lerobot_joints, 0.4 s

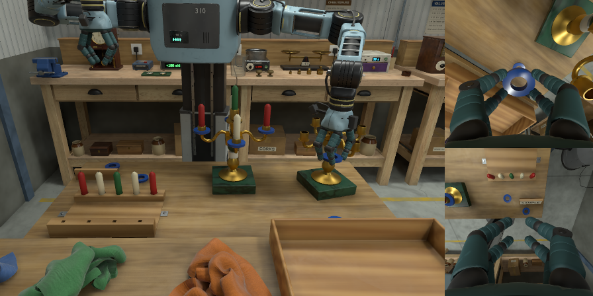R joints 94 70 -71 134 -73 105 -33, 333 -228 423, 0 0 -100, 15 -99 0, 19, tips 18 -18 131, 19 18 131, -19 18 131, -19 -17 131. L joints 66 81 -83 95 -95 72 150, 430 461 202, 2 0 -100, -72 70 -1, 36, tips 19 27 130, 19 -26 131, -19 -27 130, -19 26 131. Torso joints 810. Base. Camera 1239 269 574, -90 -13 -42, -14 99 1
{"right_j1.pos": 94.4, "right_j2.pos": 70.0, "right_j3.pos": -71.3, "right_j4.pos": 133.6, "right_j5.pos": -72.6, "right_j6.pos": 105.2, "right_j7.pos": -32.6, "right_grip.pos": 17, "right_thumb_x.pos": 18.2, "right_thumb_y.pos": -17.6, "right_thumb_z.pos": 131.1, "right_index_x.pos": 18.6, "right_index_y.pos": 17.9, "right_index_z.pos": 130.7, "right_middle_x.pos": -18.6, "right_middle_y.pos": 17.8, "right_middle_z.pos": 131.3, "right_ring_x.pos": -18.6, "right_ring_y.pos": -17.4, "right_ring_z.pos": 131.1, "left_j1.pos": 65.9, "left_j2.pos": 81.2, "left_j3.pos": -83.2, "left_j4.pos": 94.5, "left_j5.pos": -95.4, "left_j6.pos": 72.2, "left_j7.pos": 149.7, "left_grip.pos": 33, "left_thumb_x.pos": 18.9, "left_thumb_y.pos": 26.8, "left_thumb_z.pos": 130.1, "left_index_x.pos": 18.6, "left_index_y.pos": -25.8, "left_index_z.pos": 130.6, "left_middle_x.pos": -18.6, "left_middle_y.pos": -26.6, "left_middle_z.pos": 130.5, "left_ring_x.pos": -18.6, "left_ring_y.pos": 25.7, "left_ring_z.pos": 130.8, "t1.pos": 809.6, "forward.pos": 0.0, "left.pos": 0.0, "turn_left.pos": 0.0}

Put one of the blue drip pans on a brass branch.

{"right_j1.pos": 94.4, "right_j2.pos": 69.9, "right_j3.pos": -71.3, "right_j4.pos": 133.5, "right_j5.pos": -72.6, "right_j6.pos": 105.2, "right_j7.pos": -32.6, "right_grip.pos": 17, "right_thumb_x.pos": 18.2, "right_thumb_y.pos": -17.8, "right_thumb_z.pos": 131.1, "right_index_x.pos": 18.6, "right_index_y.pos": 17.5, "right_index_z.pos": 130.9, "right_middle_x.pos": -18.6, "right_middle_y.pos": 18.1, "right_middle_z.pos": 131.4, "right_ring_x.pos": -18.6, "right_ring_y.pos": -17.4, "right_ring_z.pos": 131.3, "left_j1.pos": 66.9, "left_j2.pos": 104.8, "left_j3.pos": -81.3, "left_j4.pos": 104.9, "left_j5.pos": -86.7, "left_j6.pos": 74.1, "left_j7.pos": 122.4, "left_grip.pos": 20, "left_thumb_x.pos": 18.8, "left_thumb_y.pos": 20.5, "left_thumb_z.pos": 128.7, "left_index_x.pos": 18.6, "left_index_y.pos": -13.9, "left_index_z.pos": 127.2, "left_middle_x.pos": -18.6, "left_middle_y.pos": -15.3, "left_middle_z.pos": 127.8, "left_ring_x.pos": -18.6, "left_ring_y.pos": 12.9, "left_ring_z.pos": 127.1, "t1.pos": 809.1, "forward.pos": -0.1, "left.pos": 0.0, "turn_left.pos": 0.0}
